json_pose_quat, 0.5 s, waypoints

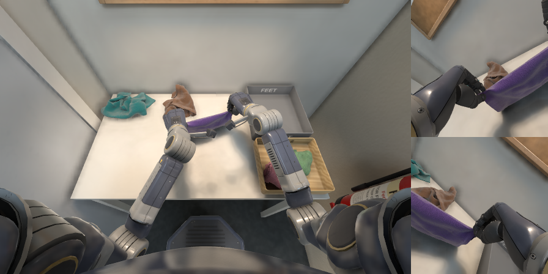R 581 -110 963, 40 14 -91, 85 30 42, 0, tips 15 39 124, 22 46 124, 4 50 126, -13 47 122, -28 49 109. L 506 99 962, 41 10 -91, -88 -21 -42, 2, tips 15 -33 125, 21 -51 126, 3 -49 126, -13 -47 122, -28 -49 109. Base. Head 0 58. Camera 102 -1 1508, 53 0 -85, 0 -100 0
{"right": {"position": [0.581, -0.110, 0.963], "rotation": [0.125, 0.564, 0.797, 0.176], "gripper": 0.000, "thumb": [0.015, 0.039, 0.124], "index": [0.022, 0.046, 0.124], "middle": [0.004, 0.050, 0.126], "ring": [-0.013, 0.047, 0.122], "little": [-0.028, 0.049, 0.109]}, "left": {"position": [0.506, 0.099, 0.962], "rotation": [0.168, -0.767, 0.604, -0.134], "gripper": 0.002, "thumb": [0.015, -0.033, 0.125], "index": [0.021, -0.051, 0.126], "middle": [0.003, -0.049, 0.126], "ring": [-0.013, -0.047, 0.122], "little": [-0.028, -0.049, 0.109]}, "base": [0.000, 0.000, 0.000], "head": [-0.001, 1.012]}

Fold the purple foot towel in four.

{"right": {"position": [0.556, -0.120, 0.943], "rotation": [0.126, 0.566, 0.795, 0.175], "thumb": [0.016, 0.053, 0.118], "index": [0.020, 0.040, 0.121], "middle": [0.004, 0.044, 0.123]}, "left": {"position": [0.481, 0.089, 0.942], "rotation": [0.167, -0.766, 0.606, -0.134], "gripper": 0.000, "thumb": [0.017, -0.052, 0.118], "index": [0.020, -0.039, 0.121], "middle": [0.004, -0.043, 0.123]}, "base": [-0.001, 0.000, 0.000], "head": [0.002, 1.010]}
